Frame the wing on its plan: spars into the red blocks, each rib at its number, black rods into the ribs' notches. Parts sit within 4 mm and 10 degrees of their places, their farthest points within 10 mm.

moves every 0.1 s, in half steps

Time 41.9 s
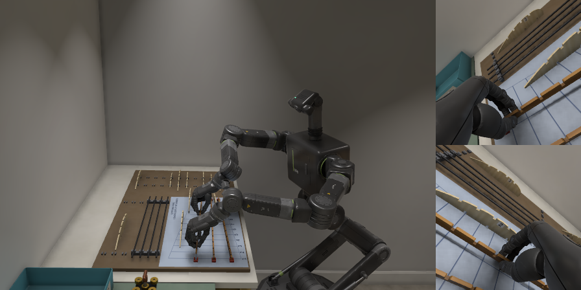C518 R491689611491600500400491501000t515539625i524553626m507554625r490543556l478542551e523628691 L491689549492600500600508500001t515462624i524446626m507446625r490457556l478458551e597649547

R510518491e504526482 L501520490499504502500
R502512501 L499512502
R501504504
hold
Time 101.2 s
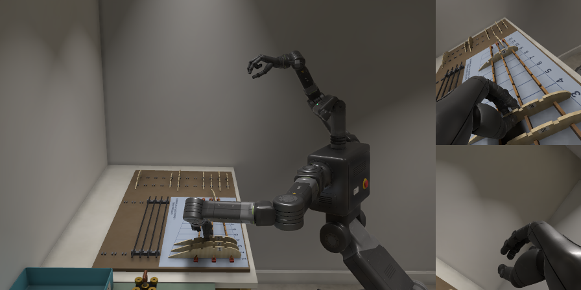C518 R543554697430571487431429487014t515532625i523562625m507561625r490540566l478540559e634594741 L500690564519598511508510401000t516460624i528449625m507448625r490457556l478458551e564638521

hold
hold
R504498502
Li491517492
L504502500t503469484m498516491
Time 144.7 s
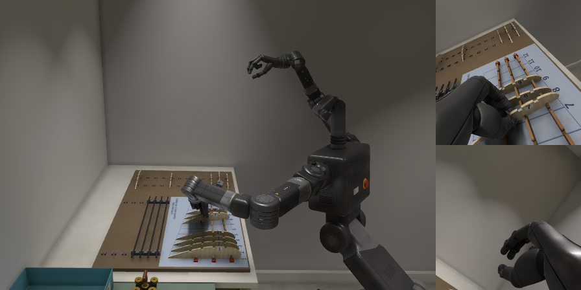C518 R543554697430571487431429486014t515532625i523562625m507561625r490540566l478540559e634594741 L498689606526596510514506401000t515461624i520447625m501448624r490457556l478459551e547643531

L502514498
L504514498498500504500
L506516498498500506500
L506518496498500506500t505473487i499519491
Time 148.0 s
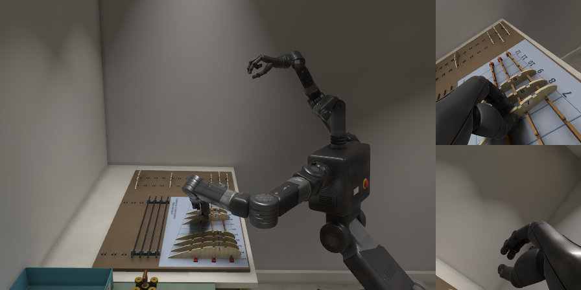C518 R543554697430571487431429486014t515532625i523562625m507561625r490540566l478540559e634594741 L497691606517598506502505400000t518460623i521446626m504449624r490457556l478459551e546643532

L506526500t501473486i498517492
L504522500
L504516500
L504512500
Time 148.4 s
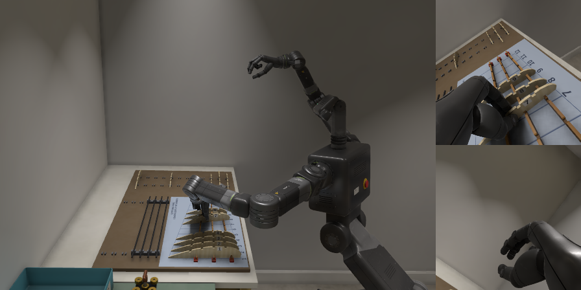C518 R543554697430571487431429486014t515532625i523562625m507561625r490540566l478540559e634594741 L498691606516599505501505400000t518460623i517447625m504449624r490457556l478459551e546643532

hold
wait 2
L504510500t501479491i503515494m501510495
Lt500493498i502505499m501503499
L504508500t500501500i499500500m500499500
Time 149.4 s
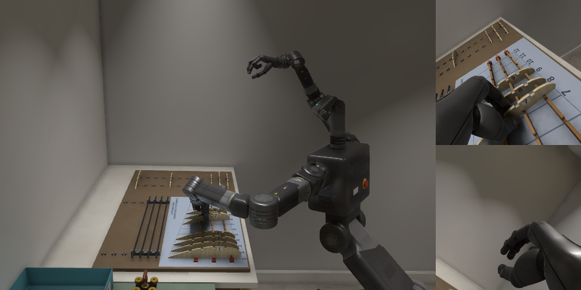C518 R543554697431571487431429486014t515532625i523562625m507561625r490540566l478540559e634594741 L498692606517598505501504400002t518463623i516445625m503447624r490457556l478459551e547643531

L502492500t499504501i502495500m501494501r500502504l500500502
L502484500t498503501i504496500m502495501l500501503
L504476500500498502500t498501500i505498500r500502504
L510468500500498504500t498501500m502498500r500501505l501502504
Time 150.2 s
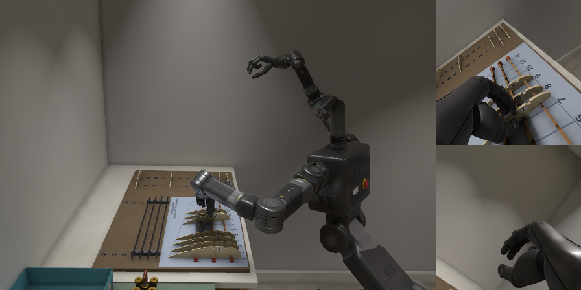C518 R543554697431571487431429486014t515532625i523562625m507561625r490540566l478540559e634594741 L503686605509599506504505400014t515467624i523439625m506439625r490460565l479461558e553645527

L544494498500494518500l500500501
L528496498500496512500l500500501
L512498500
hold
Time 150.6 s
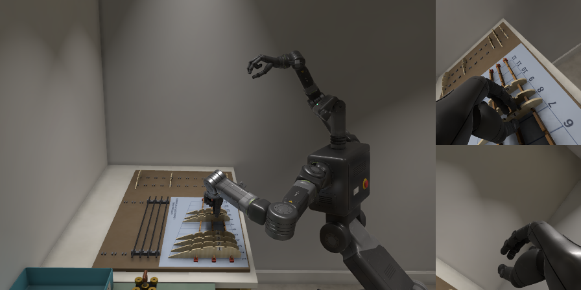C518 R543553697430571487431429486014t515532625i523562625m507561625r490540566l478540559e634594741 L508685605500600506506506400014t515468624i524439625m506439625r490460566l479461559e560647523

hold
hold
hold
L502500502
Le500506502
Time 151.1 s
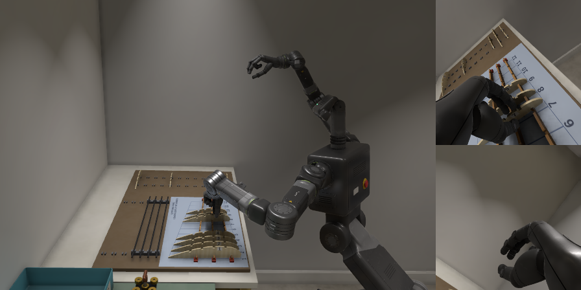C518 R543554697430571487431429486014t515532625i523562625m507561625r490540566l478540559e634594741 L508686605500600506506506400014t515468624i524439625m506439625r490460566l479461559e560647523

hold
hold
hold
hold
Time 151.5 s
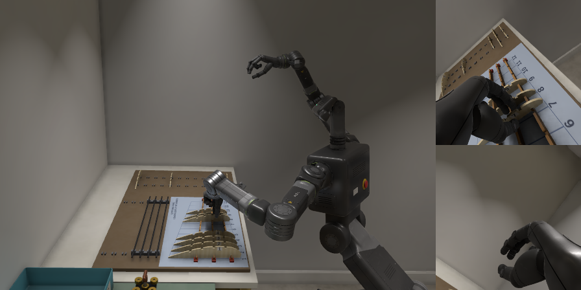C518 R543554697430571487431429486014t515532625i523562625m507561625r490540566l478540559e634594741 L508686605500600506506506400014t515468624i524439625m506439625r490460566l479461559e560648523

Lt500496500i500505500m500504500
hold
Lt500496500i500503500m500505500
Lt500496500i500498500m500505500
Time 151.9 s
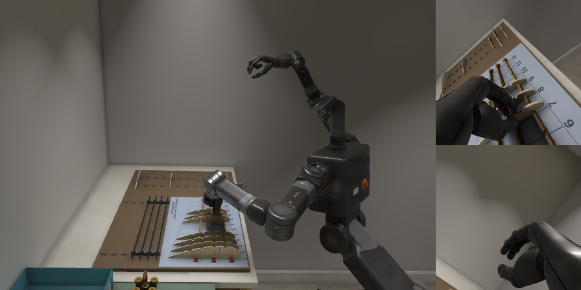C518 R543554697430571487431429486014t515532625i523562625m507561625r490540566l478540559e634594741 L508686605500600506506506400006t515464624i524443626m506443625r490460566l479461559e560648523

Lt500496500m500505500
Lt500496500m500499500
Lt500496500
Lt500499500i500501500m500502500
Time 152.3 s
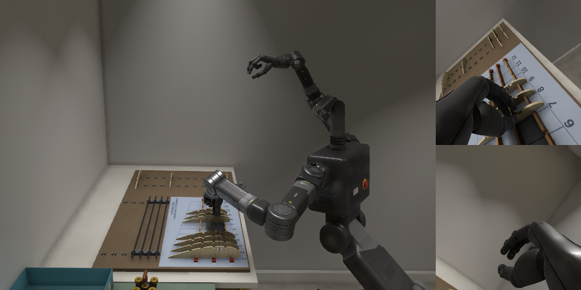C518 R543554697430571487431429486014t515532625i523562625m507561625r490540566l478540559e634594741 L508686605500600506506506400003t516460624i524440626m506444625r490460566l479461559e560648523

Lt500494497i499504498m500506498r500500499l500500499
Li499505499m499507498r500500498
L502496500t500494498l501499498
L502492500500502500500r500500498
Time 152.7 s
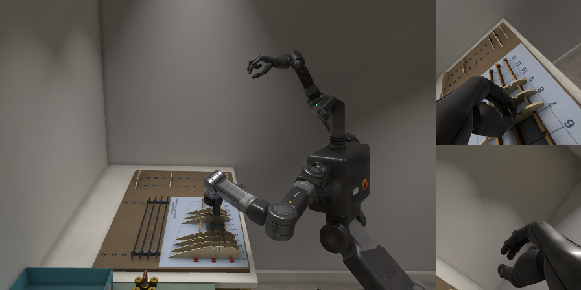C518 R543554697430571487431429486014t515532625i523562625m507561625r490540566l478540559e634594741 L508686605500600506506506400000t515456623i523445625m506448625r490460564l479461558e560648523

L500494500502502500500
L500498500t500496499i500502499
L502504500t500495498m500504498l500500499
L504508500t501494498i500502499r500499499
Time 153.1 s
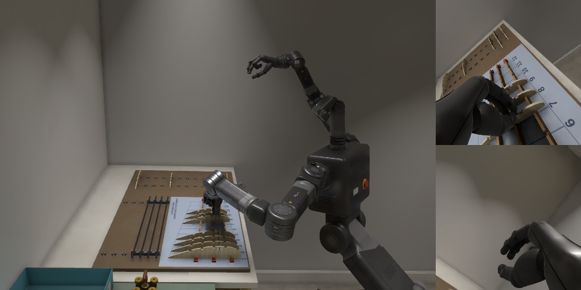C518 R543554697430571487431429486014t515532625i523562625m507561625r490540566l478540559e634594741 L507686605500600507505507400000t515455623i523445624m506448625r490460563l479460557e560648523

Lt501493498i500503499m500505498
L502506500t501493497m500505498r500499499l500500499
L502498500500500500500t501492497i499504499
Lt501491496m500506497r499500499
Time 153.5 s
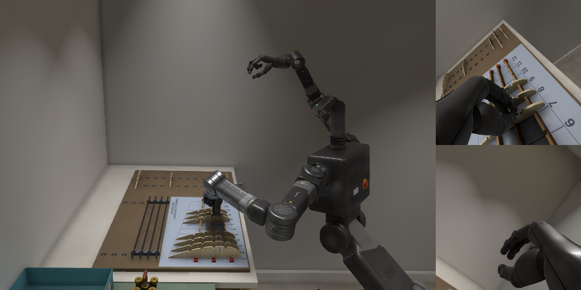C518 R543554697430571487431429486014t515532625i523562625m507561625r490540566l478540559e634594741 L507686605499600508505508400000t516455623i523445624m506448625r490459562l479460556e560648523

Lt501490496i499505498m500507497
L502498502t501489495r500500499l500500499
Lt501488495i499506498m499508496r500500499
L500498502500500498500i499505498m499507496
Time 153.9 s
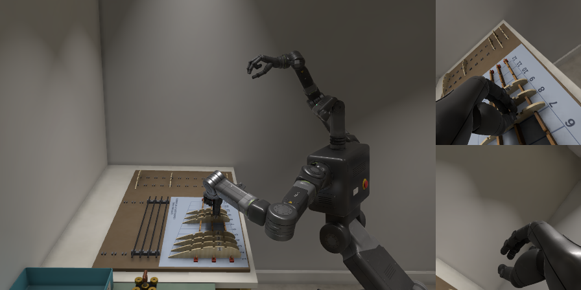C518 R543554697430571487431429486014t515532625i523562625m507561625r490540566l478540559e634594741 L507686605499600508505508400000t516454623i523446624m507448625r490459561l478460555e560648523

L492500500500500492500t500496498i499501499m499502498r500500501l501500501
L482500500500500486500t500507501i500496501m500495500r500500502l501501503
L474500500500500480500t499513502i500493501m500491501r500499503l501502503
L472498500500500478500t499513502m500492501r500500502
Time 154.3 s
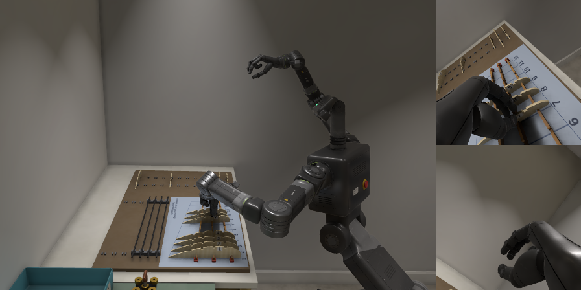C518 R543554697430571487431429486014t515532625i523562625m507561625r490540566l478540559e634594741 L504686605509599508506507400006t515463624i523441625m506442625r490459563l479462558e556646525

L470498500502500478500r500500502l500500502
L472500500502500480500m500498500
L474504500500500480500r500500502
L478510500500500482500r500501501
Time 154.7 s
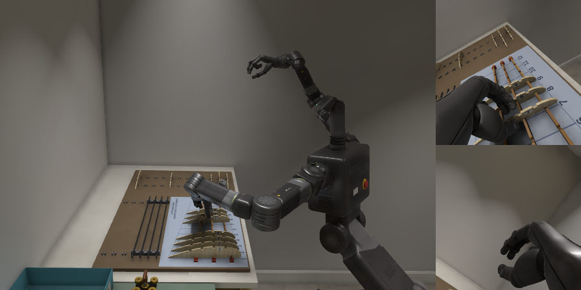C518 R543554697430571487431429486014t515532625i523562625m507561625r490540566l478540559e634594741 L499687605523597508507507400014t515468624i523439625m506439625r490459566l479461559e549644530

L484518500500500488500r500501501
L494522500500500494500
L500516500
hold
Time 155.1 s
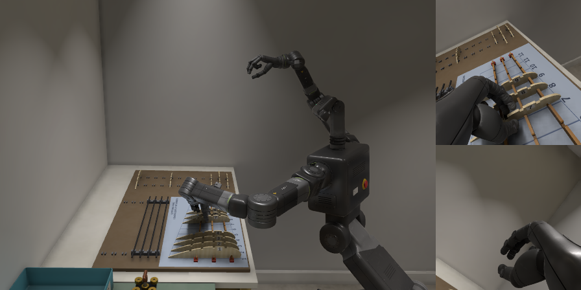C518 R543554697431571487431429486014t515532625i523562625m507561625r490540566l478540559e634595741 L498690605527596508507507400014t515468624i523439625m506439625r490460566l479461559e546643532

hold
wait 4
L504494500
hold
hold
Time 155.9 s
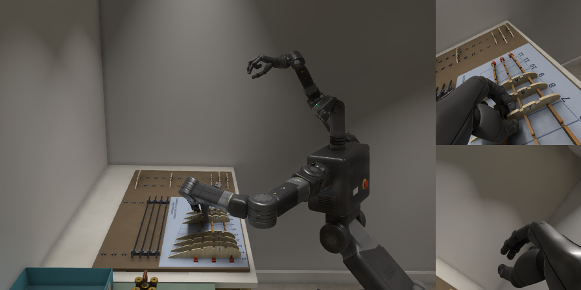C518 R543554697431571487431429486014t515532625i523562625m507561625r490540566l478540559e634595741 L498690605527596508507507400014t515468624i523439625m506439625r490460566l479461559e546643532

hold
L502498502t500496500i500504500m500504500
Lt500495500i500505500m500505500
Lt500495500i500505500m500505500
Lt500495500i500505500m500505500
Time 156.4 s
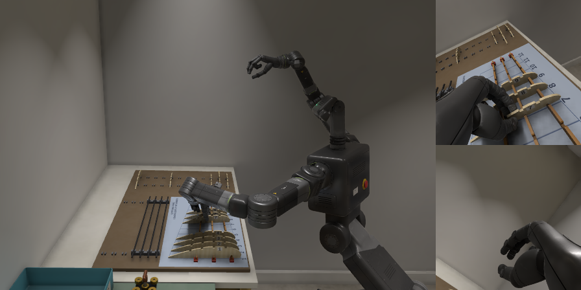C518 R543554697431571487431429486014t515532625i523562625m507561625r490540566l478540559e634595741 L498690605527596508507507400005t515464624i523443625m506443625r490460566l479461559e546643532

Lt500496500i500505500m500505500
Lt500498500i500504500m500503500
Lt501493497i499503498m500503498r500500499l500499499
Lt501485494i498506497m499506496r500500497l500500498
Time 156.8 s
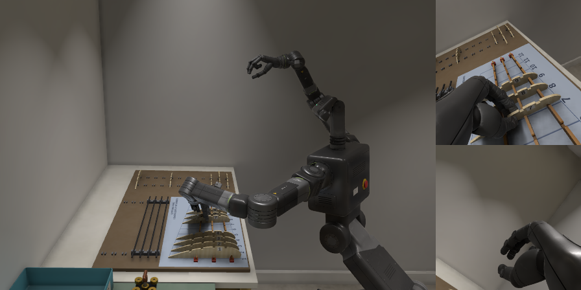C518 R543554697430571487431429486014t515532625i523562625m507561625r490540566l478540559e634595741 L498690605527596508507507400001t515463625i524446626m507446626r490460566l479461559e546643532

Lt502481492i498507496m499508495l501500497
Lt502483493r500500497l501500497
L502496502i499509497r500500497
Lr500500497l500500498
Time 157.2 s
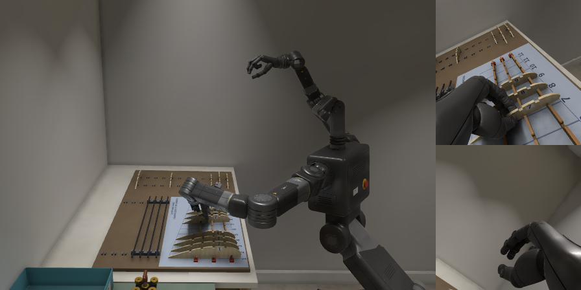C518 R543554697431571487431429486014t515532625i523562625m507561625r490540566l478540559e634595741 L498690605527596508507507400000t515460624i524446625m506446625r490460562l479461556e546643532

Lr500500497l500500498
hold
Li497509496r500499497l500499498
hold
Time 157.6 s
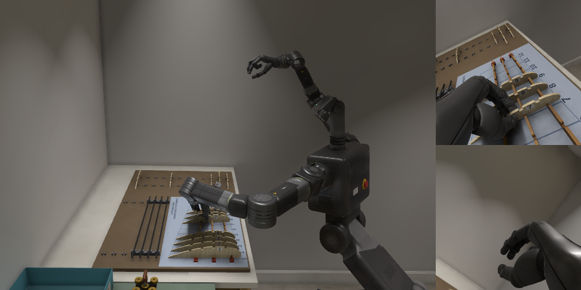C518 R543554697431571487431429486014t515532625i523562625m507561625r490540566l478540559e634595741 L498690605527596508507507400000t515460624i524447625m506447625r490459558l479460553e546643532

L502498502500502500500
L502498502500504500500r499499498l500499499
L502498502500506500500
L502498502498508500500
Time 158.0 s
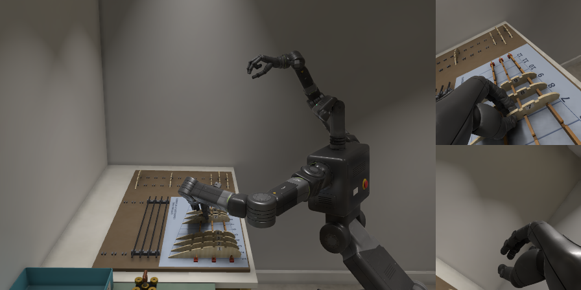C518 R543554697430571487431429486014t515532625i523562625m507561625r490540566l478540559e634595741 L498690605527596508505507400000t515461624i523446625m506447625r490459556l478459552e545643533

Lr500498499l500499499
hold
L502498500
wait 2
L502498500500504500500
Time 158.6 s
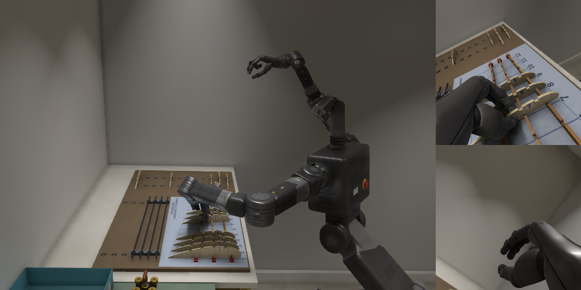C518 R543554697430571487431429486014t515532625i523562625m507561625r490540566l478540559e634595741 L498690605528596506503506400000t516460624i523446625m506447625r490457556l478458551e544642533

L502498500500506500500
L504498498500508500500
L504498498500508500500
Lt500484494
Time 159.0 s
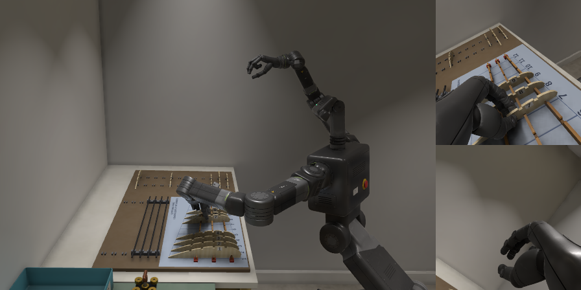C518 R543554697431571487431429487014t515532625i523562625m507561625r490540566l478540559e634595741 L498690605528596505498506400000t516460624i523446625m506447625r490457556l478458551e543642534

hold
hold
hold
L504500498498500502500
L504502498496500504500
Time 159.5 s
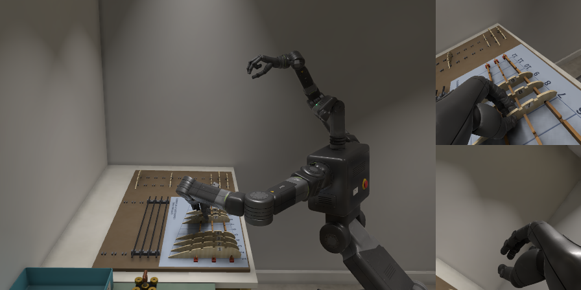C518 R543554697431571487431429486014t515532625i523562625m507561625r490540566l478540559e634594741 L498691605528596504498505400000t515460624i523446625m506447625r490457556l478458551e543642534

L504504498
L506506498498500504500
L506510498498500506500
L506512498
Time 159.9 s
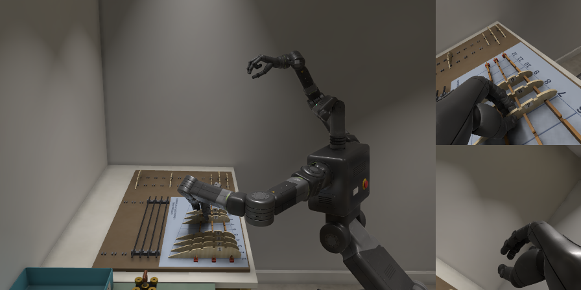C518 R543554697430571487431429486014t515532625i523562625m507561625r490540566l478540559e634594741 L498691605524597504498504400000t515460624i523446625m506447624r490457556l478458551e544642534

L506514498498498504500
L506518500
L504520500500496500500
L504516500498496500500m500506498
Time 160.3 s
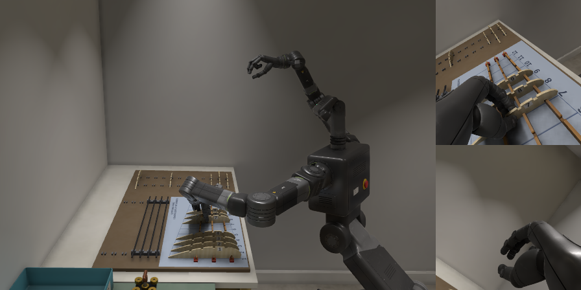C518 R543554697430571487431429486014t515532625i523562625m507561625r490540566l478540559e634594741 L498692605523597504499504400000t515461624i523446625m506448624r490457556l478458551e545643533

L504508498
L504502498
hold
hold
hold
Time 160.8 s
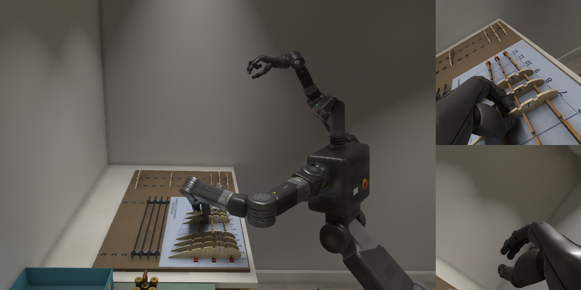C518 R543554697431571487431429486014t515532625i523562625m507561625r490540566l478540559e634594741 L498692605523597504500504400000t515460624i523446625m507447625r490457556l478458551e545643533

Lt501477490i497513494m498510495
L504504500500502500500t503468483i496518491m498514492
L504506500498504500500
L504508500498502502500t503468483m500514492
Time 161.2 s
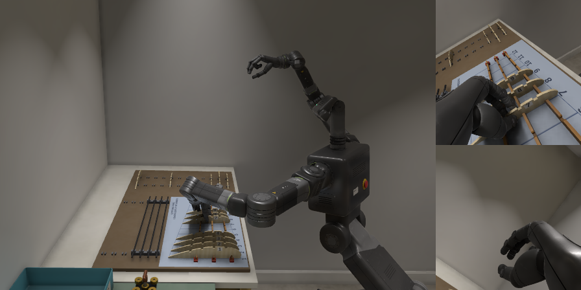C518 R543554697430571487431429486014t515532625i523562625m507561625r490540566l478540559e634594741 L498692605523597504500504400000t515460624i525447625m504448624r490457556l478458551e545643533

L506512500498502504500
L506514500
L506518500498502502500
L506520500
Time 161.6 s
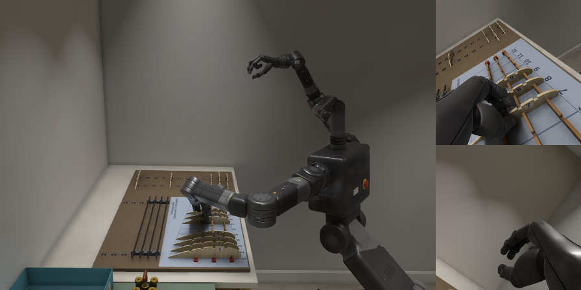C518 R543554697430571487431429486014t515532625i523562625m507561625r490540566l478540559e634594741 L498693605520598503499503400000t516460624i526447625m504448624r490457556l478458551e545643533

hold
L504514498
L504510498t504467482i494515493m501514492
L504508498
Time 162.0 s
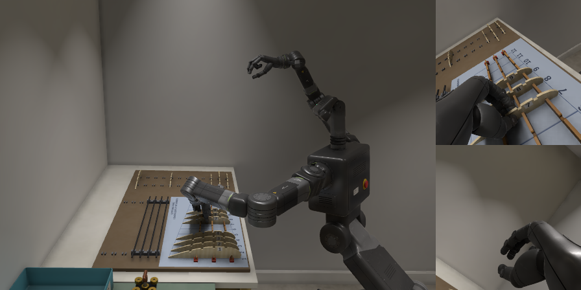C518 R543554697430571487431429486014t515532625i523562625m507561625r490540566l478540559e634595741 L498693605520598503499503400000t515460623i521446625m504448624r490457556l478458551e545643533

L504508500
Lt504468483i500518491m500516491
hold
Lt503470484m500515491
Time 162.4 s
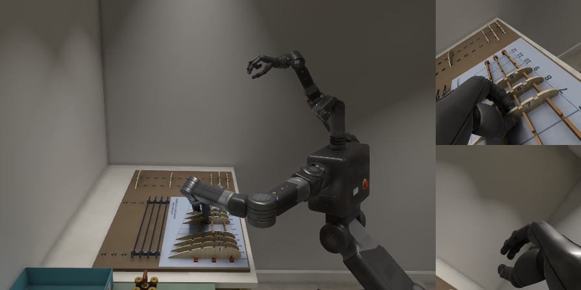C518 R543554697431571487431429486014t515532625i523562625m507561625r490540566l478540559e634594741 L498693605520598503499503400000t518460623i524447625m507448624r490457556l478458551e545643533

Lt500484494i497509497m498508496
L508504500t498500500i495499500m499500500
Lt499500500i496499500m500499500
Lt499501500i498498500m500498500
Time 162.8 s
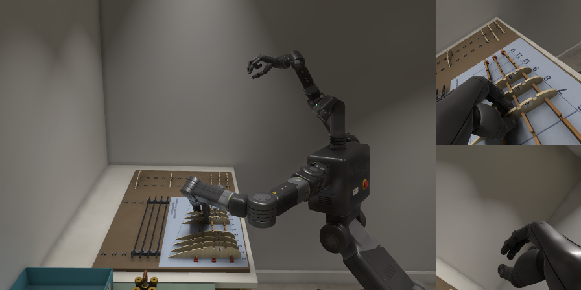C518 R543554697430571487431429486014t515532625i523562625m507561625r490540566l478540559e634595741 L498693605520598502498503400001t516462624i520445625m505446625r490457556l478458551e545643533

L504500500t500501499i499498500m500498500
L502496500t500502499i499497500m500497500
L502494500t499505500i501495500m500495500r500501502l500501501
L502494500i503496500m501495501r500502506l501502505
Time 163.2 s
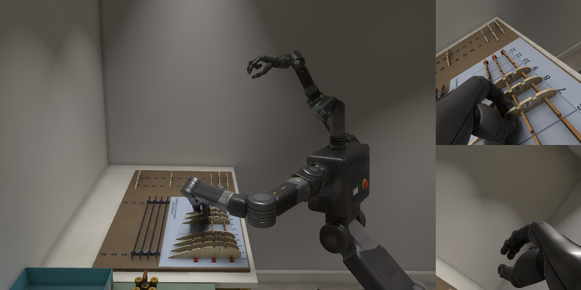C518 R543554697431571487431429486014t515532625i523562625m507561625r490540566l478540559e634594741 L498693605521598502499503400007t516464623i519442625m505443624r490457556l478458551e545643533

L502488500r500501504l500502504
L502482500i503499500r500503504l501501506
L498466508500496500500t500501501m500499500r500502504
L492446520502490500500m500499500l501500504
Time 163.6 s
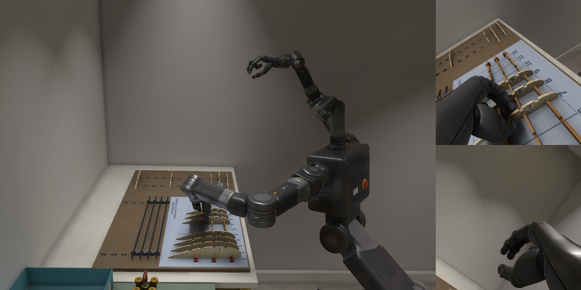C518 R543554697430571487431429486014t515532625i523562625m507561625r490540566l478540559e634594741 L498691605521598502499503400013t515467624i523439625m506439625r490461562l479461558e545643533

L478440548502478498500r500500502
L463448582502464496500r500500502
L449464611504452494500
L443472623504446494500r500499501
